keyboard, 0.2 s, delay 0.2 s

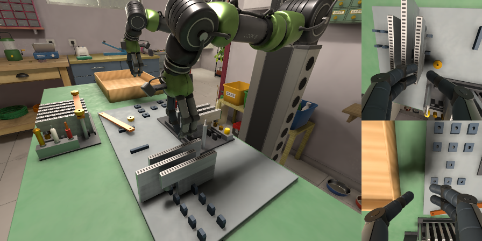R -213 179 802, 0 100 0, 63 0 -78, 28, tips 0 -23 145, 12 22 146, -12 23 147. L 6 220 358, 12 98 -17, -52 20 83, 16, tips 0 17 146, 12 -16 146, -12 -16 147. Base. Camera 348, 1 47 88, 100 -2 0

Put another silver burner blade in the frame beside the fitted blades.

R> x1
